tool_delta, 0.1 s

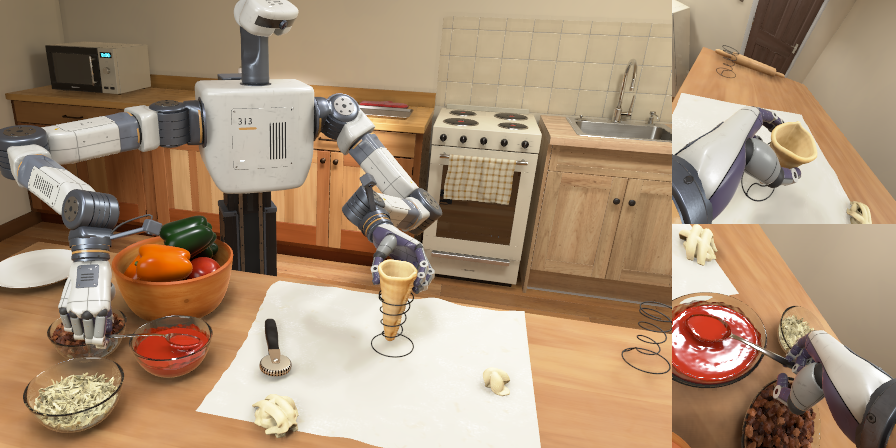R -379 549 810, -1 100 9, 18 9 -98, 3, tips 18 34 106, 18 61 109, 6 43 74, -10 40 66, -22 39 60. L 127 473 909, -22 43 -88, -97 0 25, 58, tips 15 -10 124, 23 -84 126, 6 -83 125, -10 -41 61, -21 -40 55. Base. Camera 609, 1 37 93, 100 -3 0

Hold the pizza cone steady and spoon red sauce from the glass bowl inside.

R497500495502516499499t500500500i501497497m500500502r500500499l500500501 L500500500500500500497t501499500i500504500m500499500r500500502l500501502
